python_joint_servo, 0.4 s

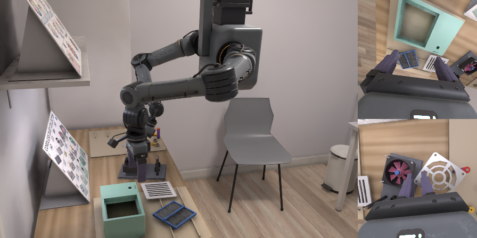R joints 67 27 -107 113 -60 -58 -24, 402 -70 923, 49 7 -87, 15 -99 1, 22. L joints 93 61 -107 103 -76 -2 -39, 455 370 1038, 0 0 -100, 17 -98 0, 94. Torso joints 630. Base. Camera 582 1425 1653, -24 -90 -36, -97 24 2
right.servo_j([1.165, 0.479, -1.862, 1.981, -1.041, -1.015, -0.413])
right.gripper.move(0.022)
left.servo_j([1.624, 1.071, -1.859, 1.793, -1.327, -0.031, -0.683])
left.gripper.move(0.094)
torso.move(0.630)
base.move(0.000, 0.000, 0.000)

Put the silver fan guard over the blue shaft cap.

right.servo_j([1.213, 0.299, -1.917, 1.876, -0.877, -0.912, -0.689])
right.gripper.move(0.000)
